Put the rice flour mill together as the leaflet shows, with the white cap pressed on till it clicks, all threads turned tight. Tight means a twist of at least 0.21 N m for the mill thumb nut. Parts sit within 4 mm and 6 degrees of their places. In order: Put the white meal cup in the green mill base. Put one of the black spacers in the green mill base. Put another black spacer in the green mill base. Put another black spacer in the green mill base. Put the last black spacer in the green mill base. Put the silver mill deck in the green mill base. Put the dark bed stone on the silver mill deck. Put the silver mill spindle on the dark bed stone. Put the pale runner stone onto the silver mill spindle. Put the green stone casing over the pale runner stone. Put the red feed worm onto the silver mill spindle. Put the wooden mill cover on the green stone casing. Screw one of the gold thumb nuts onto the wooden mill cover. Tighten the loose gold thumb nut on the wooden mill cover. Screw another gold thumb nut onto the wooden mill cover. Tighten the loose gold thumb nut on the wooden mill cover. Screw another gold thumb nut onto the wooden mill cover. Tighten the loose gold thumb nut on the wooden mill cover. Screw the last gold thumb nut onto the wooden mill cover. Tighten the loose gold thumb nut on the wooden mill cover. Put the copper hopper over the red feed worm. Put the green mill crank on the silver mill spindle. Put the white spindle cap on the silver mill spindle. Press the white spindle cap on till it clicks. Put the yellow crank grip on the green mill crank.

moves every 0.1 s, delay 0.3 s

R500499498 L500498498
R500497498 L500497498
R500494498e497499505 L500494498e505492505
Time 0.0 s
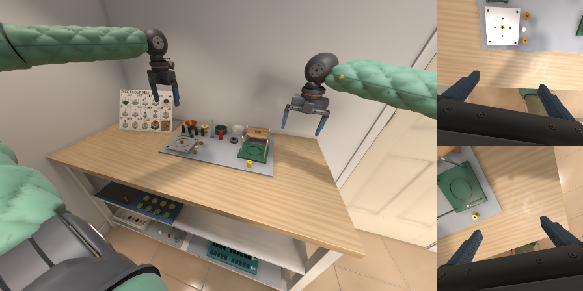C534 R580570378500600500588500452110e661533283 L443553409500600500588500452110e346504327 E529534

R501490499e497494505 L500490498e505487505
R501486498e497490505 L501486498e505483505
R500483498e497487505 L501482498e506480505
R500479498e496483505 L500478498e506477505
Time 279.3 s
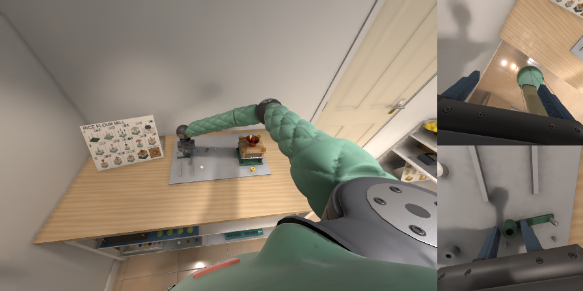C545 R448698420500600500402500480022e559588389 L319548284500600500589500545110e332500157 E474545

R502490500e494496501
R504480499500498501500
R512468500500492500500
R522461499500484500500
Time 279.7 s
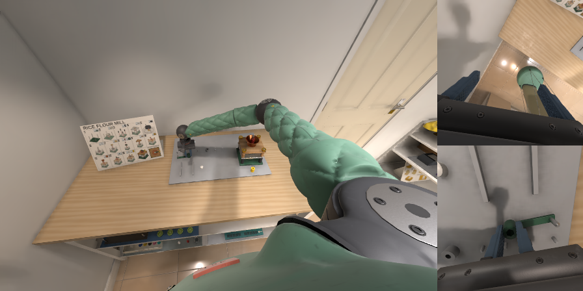C545 R448696420500600500402500480022e559587389 L319548285500600500589500545110e332500157 E474545

R532459500500476500500
R539463499500471500500
R542467500499468500500
R544469500499465500500e533479497
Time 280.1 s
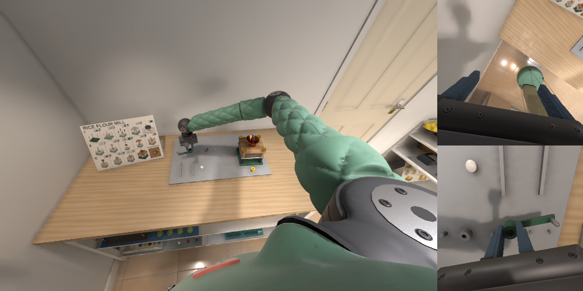C545 R456681420500600501409500458022e571577391 L319548284500600500589500545110e332500157 E474545

R545472500500464500500
R546473500500463500500
R547475499500463499500
R547475500500463499500
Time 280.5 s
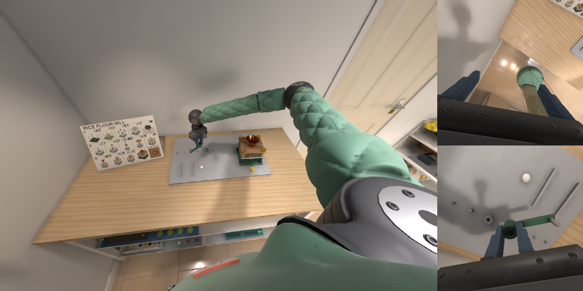C545 R474668421499600501442500419022e589567389 L319548285500600500589500545110e331500157 E474545

R547477500499463500500e536485487
R547478500499463500500
R546480500500464500500
R546482500500464500500
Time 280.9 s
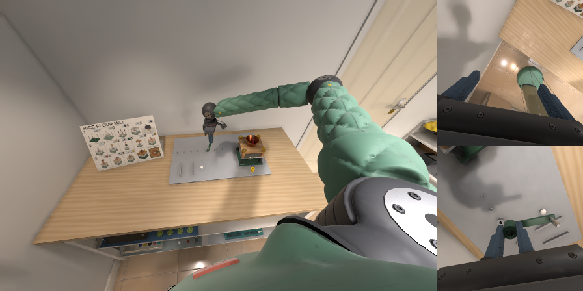C545 R494658421500600500494500400022e608560383 L319548284500600500589500545110e331500157 E474545

R546482500500463500500
R546482500500463499500e530491482
R547483499500463499500e529491481
R546485499500464500500
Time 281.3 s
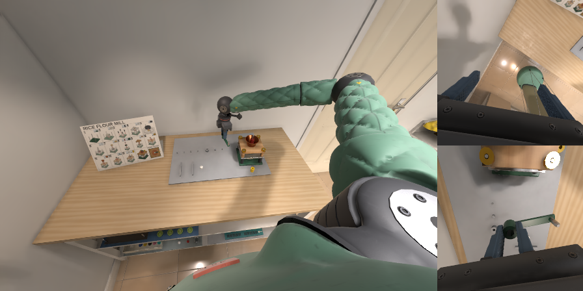C545 R513650421499600500548501412022e626557374 L318548285500600500589500545110e331500158 E474545

R545486500500464500500
R545488500500464499500
R545491500500464499500
R544494500500465500500
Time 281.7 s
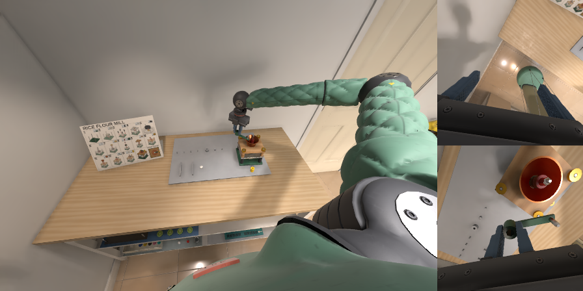C545 R533643421499600501587501451022e641553363 L318548285500600500589500545110e331500158 E474545

R535501499500472500500
R523506499500481500500e506499495
R511505499500490499500
hold
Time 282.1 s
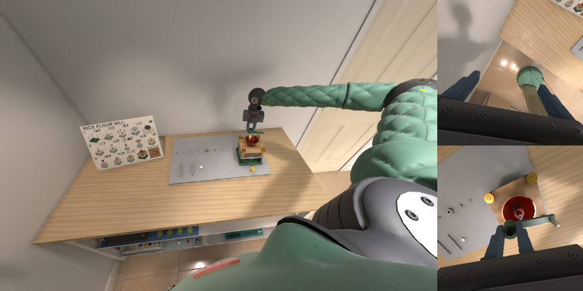C545 R551642422499600500600501498022e652554352 L318548285500600500589500545110e330500158 E474545

R500499499
R500498499500500500500
hold
R501499498
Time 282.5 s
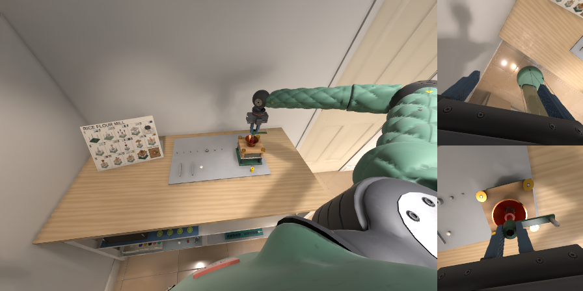C545 R554644422500600500600500507022e653554351 L318548285500600500589500545110e330500158 E474545

R501503498
R500507498500499500500
R499509499
R500509499
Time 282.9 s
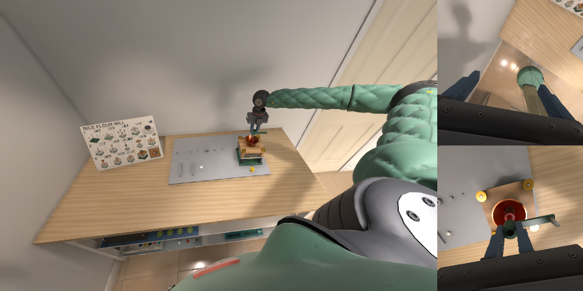C545 R554644422500600500600500507022e654554351 L318548285500600500589500545110e330500158 E474545

R500508499
R501506499
R501503499
hold
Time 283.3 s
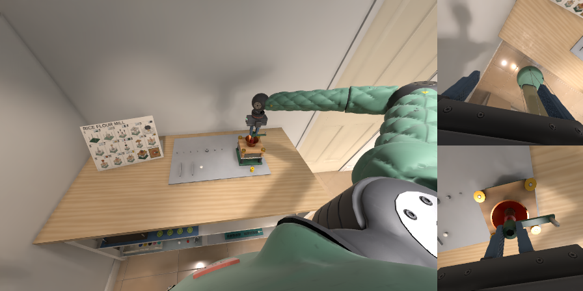C545 R554649422500600500600500508022e653555352 L318548285500600500589500545110e330500158 E474545

hold
hold
R500505499
R500511499
R501510499
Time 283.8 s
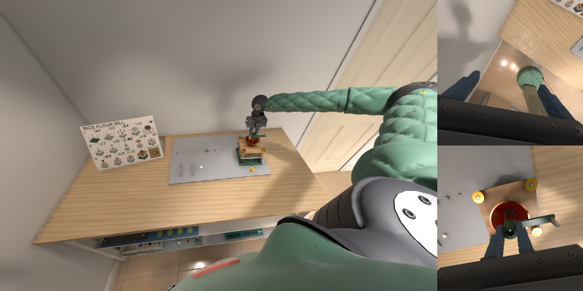C545 R554650422500600500600500508022e652555352 L318548285500600500589500545110e330500158 E474545

R501505499500500500516
hold
hold
hold
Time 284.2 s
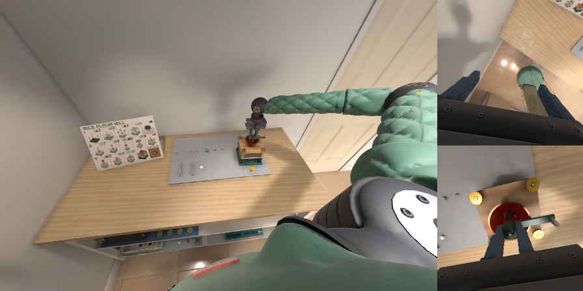C545 R554654422500600500600500508022e652556353 L318548285500600500589500545110e330500158 E474545

R500497499
R500486499
R498475498500502501500
R489474495500509500500
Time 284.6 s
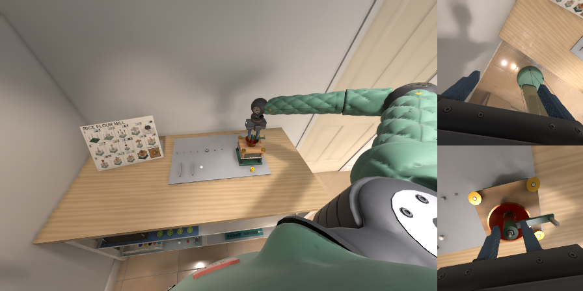C545 R554654422500600500600500508038e652556353 L318548285500600500589500545110e330500158 E474545

R477480492500518500497
R463494488500527500500e478497523
R455507485500534500500e471499528
R452514485500537500500e464503532
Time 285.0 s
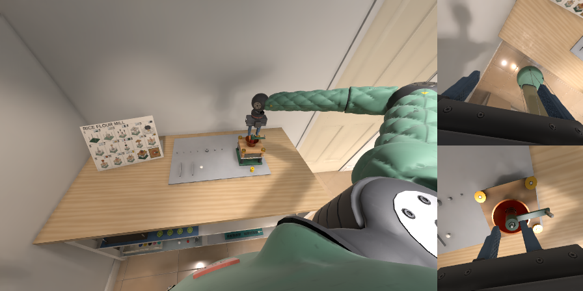C545 R550646421500600500600500499038e651555354 L318548285500600500589500545110e330500158 E474545

R453517485500537500500
R454519484500536500500
R455519484500535501500
R455520484500535501500e460511527
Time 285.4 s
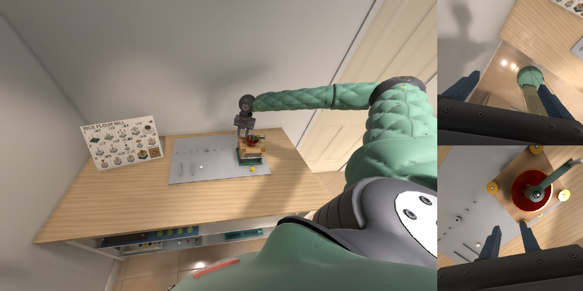C545 R531649415500600500586500450035e638555365 L318548285500600500589500545110e331500159 E474545

R457520485500534500500e458511526
R456521485500535500500e455515525
R457522486501534501500e456516522
R457523486501534501500
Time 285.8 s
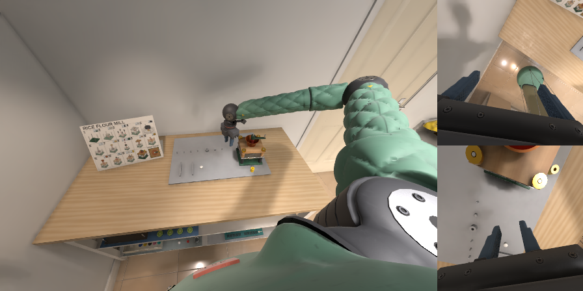C545 R511658408500600500549500413035e623560376 L318548285500600500589500545110e331500158 E474545

R457523486500534501500
R458525486500534500500
R460525487500532500500
R465524488500528501500
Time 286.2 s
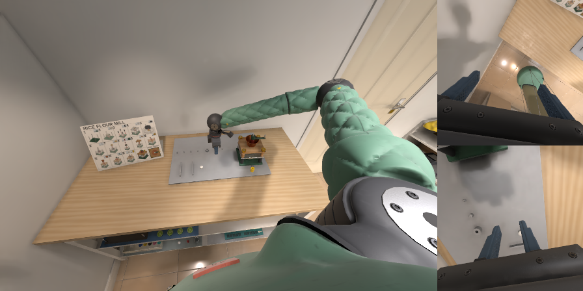C545 R491669402500600500499500400035e605567383 L318548285500600500589500545110e331500158 E474545

R474520491500521501500e467517507
R487512494501512500500e479511504
R497502498e489505502
hold
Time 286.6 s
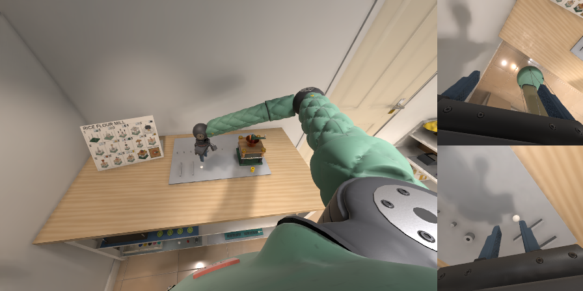C545 R475680396500600499456499410035e591576387 L319548285500600500589500545110e332500158 E474545

hold
hold
hold
R501499500
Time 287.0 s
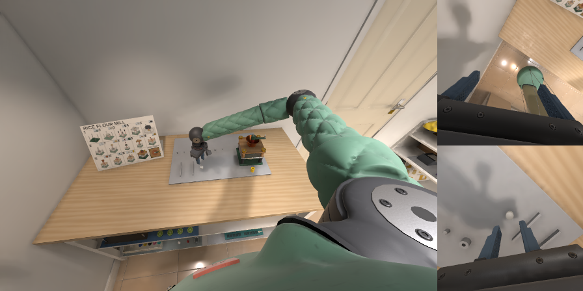C545 R473682396500600500450501414035e589577387 L319548285500600500589500545110e332500158 E474545

R502499500
hold
hold
hold
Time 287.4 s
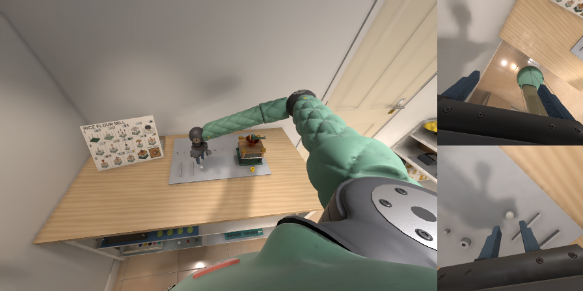C545 R472682396500600500450501413035e589577387 L319548285500600500589500545110e331500158 E474545

R501515500
R501530500
R502536499
R501531500500500501500
R501523499e488512500
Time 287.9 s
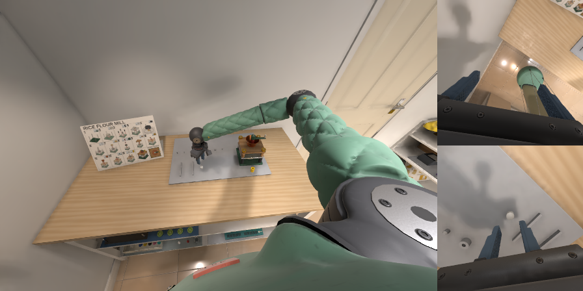C545 R473687396500600500450500413035e587581387 L319548285500600500589500545110e331500158 E474545

R501511499
R502503500
hold
hold
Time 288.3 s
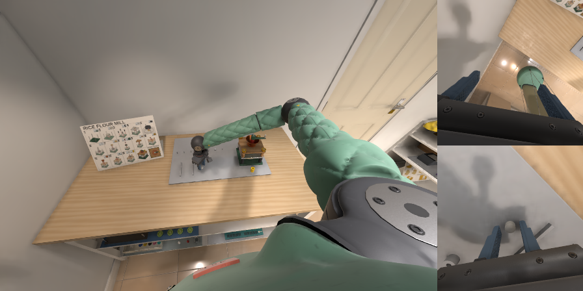C545 R473699396500600500450500414035e585585386 L319548285500600500589500545110e331500157 E474545

R501499499500500500465
hold
R501499500
hold
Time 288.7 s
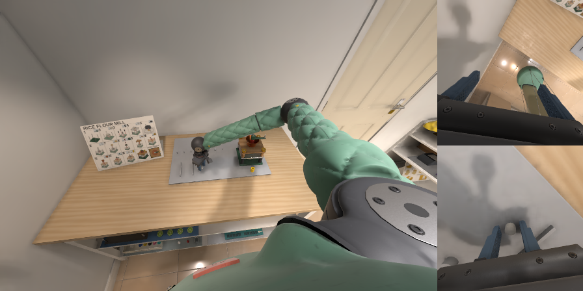C545 R473700396500600500450500414035e585586387 L319548285500600500589500545110e331500158 E474545

R501497499
R501490499
R503481500500501500500
R510470502500503500500
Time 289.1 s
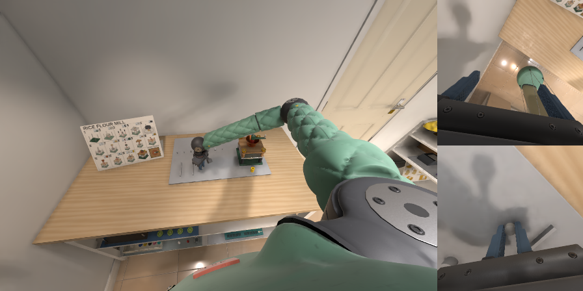C545 R473700396500600500450500414019e585586387 L319548285500600500589500545110e331500158 E474545

R518461504500506500500
R526459507500509500500
R532463509499511500500e527480495
R537465511499513500500
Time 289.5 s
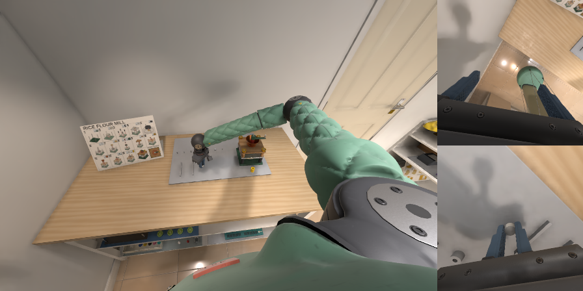C545 R475690397500600500447500415019e592580386 L319548285500600500589500545110e332500158 E474545

R539468511500514500500
R540471511500514500500
R541471512500515500500
R542473512500515500500
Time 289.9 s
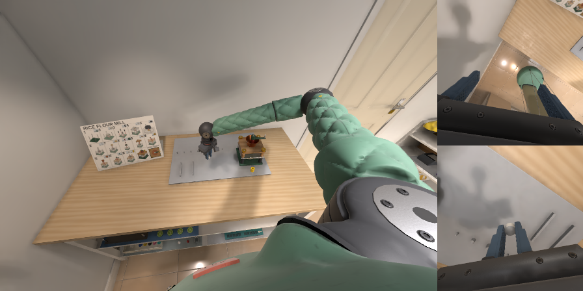C545 R489674401500600500433500426019e608571382 L319548285500600500589500545110e331500158 E474545

R544474512500515500500e530487484
R544476512499515500500e528486484
R544476513500516499500
R545478512500516499500
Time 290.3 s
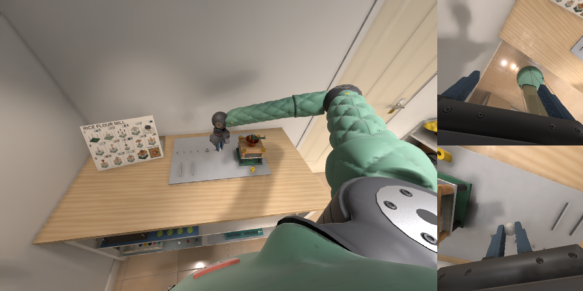C545 R507662407499600500418500443019e625565374 L318548285500600500589500545110e331500158 E474545

R545478513500516500500
R546480513500516500500
R547482513500517500500
R546484513500517500500e521493481
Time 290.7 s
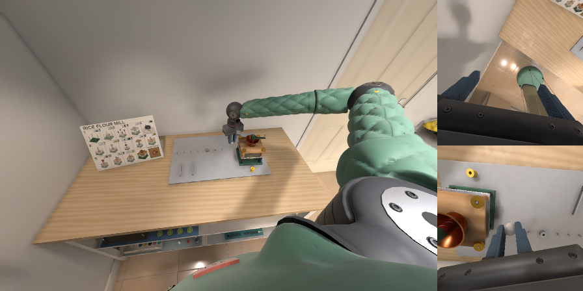C545 R525652413500600500407500464019e640560364 L318548285500600500589500545110e331500158 E474545

R545487513500516500500e517494483
R536494511500513500500
R525502506500509500500
R512502503
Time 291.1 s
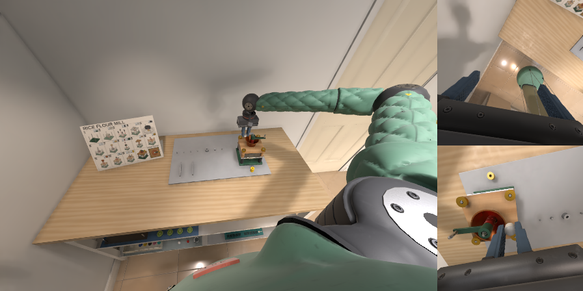C545 R545645419499600500401499489019e651558353 L318548285500600500589500545110e330500158 E474545

R503499501500501499500
hold
hold
hold
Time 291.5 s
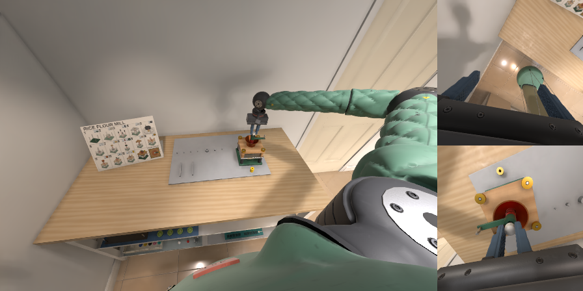C545 R554646422499600500400499500019e654558350 L318548285500600500589500545110e330500159 E474545

hold
R500498498
hold
R500499498
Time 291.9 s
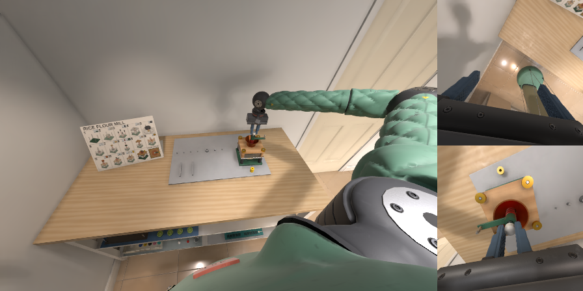C545 R554646422500600500400500501019e654558350 L318549285500600500589500545110e330500158 E474545

hold
hold
hold
R500502499
R499506499
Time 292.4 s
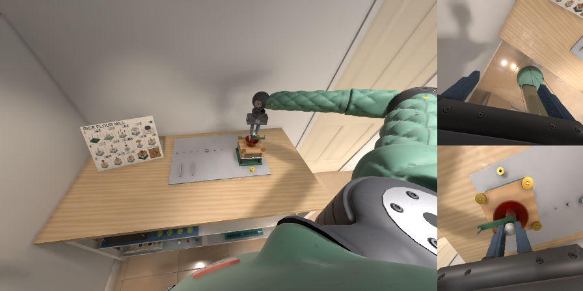C545 R554646421500600500400500501019e654558350 L318548285500600500589500545110e330500158 E474545

R500508499
R501507499
hold
hold
hold
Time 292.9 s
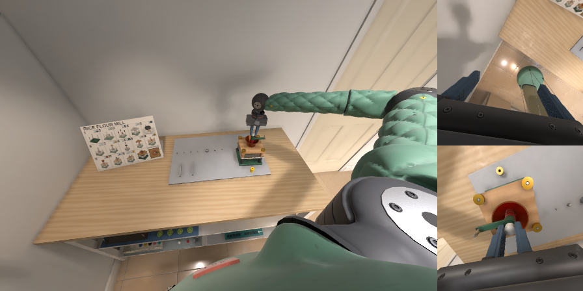C545 R554649422500600500400500501019e653559351 L318549285500600500589500545110e330500158 E474545

R500499499500500500513
hold
hold
hold
R500497499
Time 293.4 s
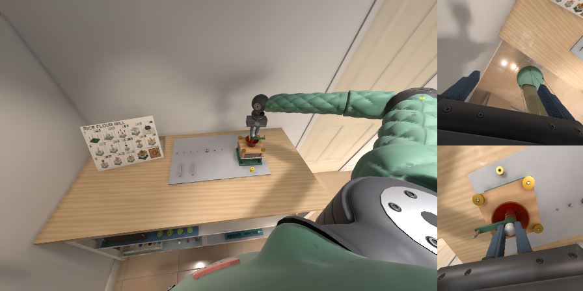C545 R554649422500600500400500500019e653559351 L318548285500600500589500545110e330500158 E474545

R500490499
R501484499
R501487498
hold
